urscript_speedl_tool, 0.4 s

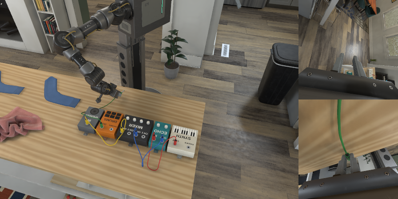R -191 1016 1043, 38 77 50, -80 1 60, 12. L 613 669 1547, 39 64 -66, -33 -58 -75, 28. Base. Camera 1058, 0 71 70, 100 0 0

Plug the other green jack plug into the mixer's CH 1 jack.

speedl(in_tool([-0.040, -0.102, -0.172, 0.08, 0.57, -0.18]), a=5) # right
rq_move(254) # right
speedl(in_tool([0.000, 0.000, 0.000, 0.00, 0.00, 0.00]), a=5) # left
rq_move(189) # left
set_base([0.000, 0.000, 0.000])
